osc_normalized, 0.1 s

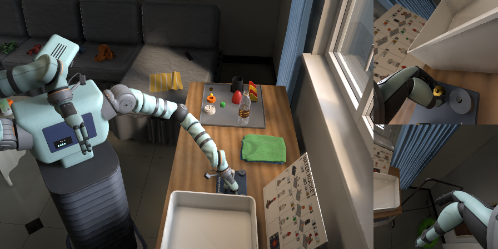R 405 -10 643, 0 0 -100, 100 0 0, 81, tips 13 -10 103, 18 89 104, 3 90 105. L 433 551 27, 0 -1 -100, -95 -30 1, 14, tips 13 -22 104, 12 -60 105, 6 -37 53. Base. Camera 1138 -107 1242, -66 40 -63, 53 85 -2

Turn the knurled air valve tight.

[-0.002, 0.000, 0.001, 0.000, 0.000, 0.000, -1.00, 0.000, 0.000, 0.000, 0.000, 0.000, 0.000, 0.000, 0.000, 0.000, -0.002, 0.005, 0.008, 0.010, 0.007, 0.310, 0.57, 0.000, 0.000, 0.000, 0.000, -0.009, 0.000, 0.000, 0.000, 0.000, 0.000, 0.000, 0.000]
